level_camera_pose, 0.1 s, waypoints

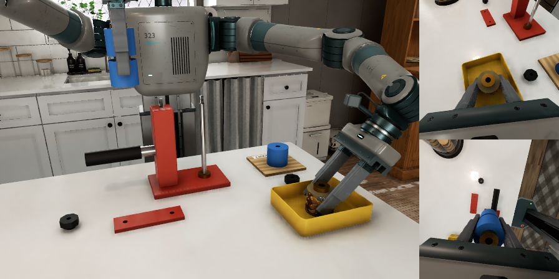R -176 90 661, 0 100 0, -30 0 95, 56. L 213 359 584, -61 79 -8, -13 0 99, 54. Base. Camera 388, -1 35 94, 100 2 0
R456523415500600500470500595056 L553590396439579492487500599054 B500500500

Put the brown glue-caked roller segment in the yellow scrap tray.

R456522415500600500470500595045 L553590396439579491487500599070
